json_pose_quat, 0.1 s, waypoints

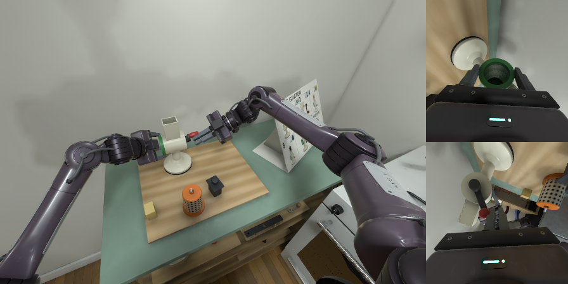R 609 -115 185, 4 90 -44, -88 -17 -44, 7. L 668 23 143, 64 -45 -62, 71 6 70, 78. Base. Camera 137 -27 597, 71 -23 -66, -30 -95 0
{"right": {"position": [0.609, -0.115, 0.185], "rotation": [0.462, -0.722, 0.447, 0.257], "gripper": 0.007}, "left": {"position": [0.668, 0.023, 0.143], "rotation": [0.424, 0.677, 0.592, 0.104], "gripper": 0.078}, "base": [0.000, 0.000, 0.000]}

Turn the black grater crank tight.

{"right": {"position": [0.678, -0.110, 0.224], "rotation": [0.560, -0.656, 0.470, 0.188], "gripper": 0.009}, "left": {"rotation": [0.426, 0.680, 0.588, 0.102], "gripper": 0.068}}
